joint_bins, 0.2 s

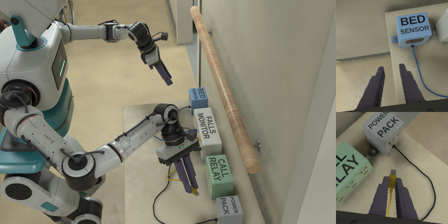R joints 76 49 -76 92 55 -97 94, 564 -371 76, 25 -36 -90, -82 -57 0, 15. L joints 64 36 -55 112 53 -104 61, 526 172 121, 42 2 -91, 4 -100 0, 32. Torso joints 273. Base. Camera 487 -1132 1026, 2 77 -64, 100 -6 -4

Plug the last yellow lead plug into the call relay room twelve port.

130 135 127 141 131 136 108 0 128 128 128 128 128 128 128 64 128 128 128 128
